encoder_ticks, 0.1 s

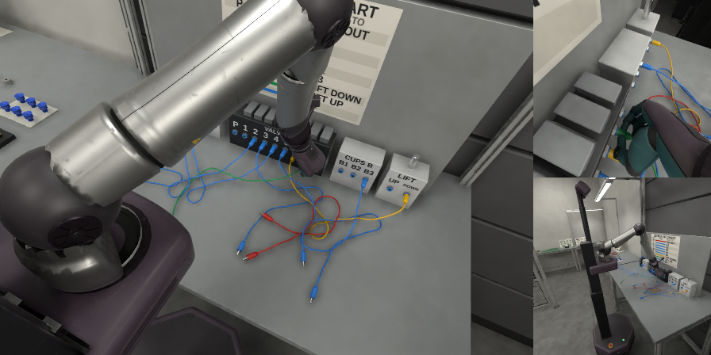R joints 31 65 22 93 88 -26 -19, 591 -147 930, 36 36 -86, 2 -93 -38, 0, tips 18 36 105, 19 57 108, 6 45 62, -10 43 56, -22 42 51. Torso joints 882. Base. Camera -39 -272 1584, 61 23 -76, 42 -90 7
2401,2783,2295,3110,3050,1750,1827,0,18,36,105,19,57,108,6,45,62,-10,43,56,-22,42,51,882,0,0,2048

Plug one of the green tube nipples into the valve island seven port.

2397,2785,2298,3104,3051,1750,1824,0,20,44,102,21,48,104,6,45,62,-10,43,56,-21,42,51,882,0,0,2048
